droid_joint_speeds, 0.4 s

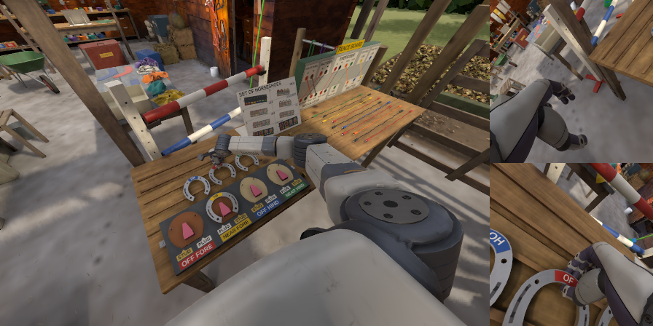R joints 58 38 -78 74 43 -51 48, 660 -233 879, -7 0 -100, 100 0 -7, 16, tips 15 29 124, 21 61 125, 4 60 125, -12 57 122, -28 58 109. L joints 69 81 -62 106 87 -61 4, 530 400 1147, 0 0 -100, -94 34 0, 67, tips 15 -6 124, 24 -87 126, 6 -88 125, -10 -41 66, -22 -39 60. Torso joints 814. Base. Camera 116 -44 1523, 55 -37 -75, -55 -83 0

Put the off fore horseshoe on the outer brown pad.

[0.05, 0.02, -0.06, 0.04, 0.03, -0.01, 0.03, 1.00, 0.004, 0.027, -0.017, -0.001, -0.018, -0.010, -0.001, -0.012, -0.006, 0.002, -0.014, -0.005, 0.000, -0.003, 0.000, 0.00, 0.00, 0.00, 0.00, 0.00, 0.00, 0.00, 0.31, 0.000, 0.000, 0.000, 0.000, 0.000, 0.000, 0.000, 0.000, 0.000, 0.000, 0.000, 0.000, 0.000, 0.000, 0.000, 0.000, 0.000, 0.000, 0.000]
